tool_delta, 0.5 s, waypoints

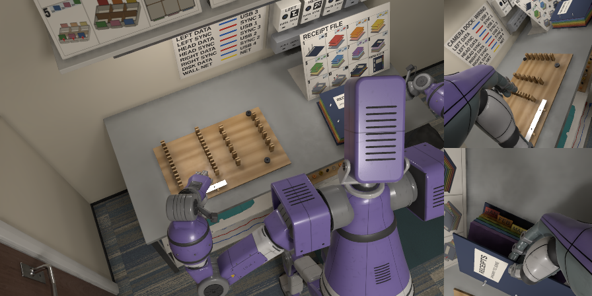R 537 1332 896, -98 17 -1, 17 98 7, 3, tips 15 39 124, 24 57 125, 6 58 125, -10 43 56. L -97 1131 420, 0 100 0, -23 0 -97, 96, tips 15 12 123, 21 -106 124, 4 -106 125, -13 -107 122. Base. Camera 1432, -3 89 46, 100 4 0

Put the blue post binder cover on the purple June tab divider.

R499501506464499490506t500497500i500504499m500501500r500500500 L500500500500500499500 B500500500
